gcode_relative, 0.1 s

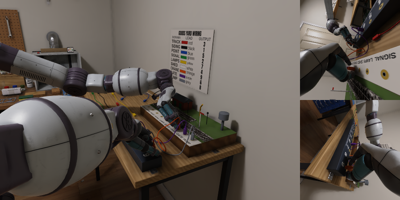R 682 -303 65, 71 -8 -70, 16 99 5, 13, tips 22 34 153, 23 82 155, 9 54 92. L 848 -199 75, 25 -67 -70, 79 56 -25, 13, tips 22 -35 153, 23 -82 155, 9 -54 93. Base. Camera 417 -832 445, 41 85 -33, 90 -43 1

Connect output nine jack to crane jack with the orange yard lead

T1 G91 G1 X-4.0 Y0.8 Z1.2 A0.0 B0.0 C0.0 S15.2
T1 M100 (thumb) -1.7 -3.0 0.0
T1 M100 (index) -1.2 2.6 -0.1
T2 G91 G1 X-5.5 Y9.2 Z2.2 A0.0 B0.0 C0.0 S11.9
T2 M100 (index) 0.1 3.5 -1.1
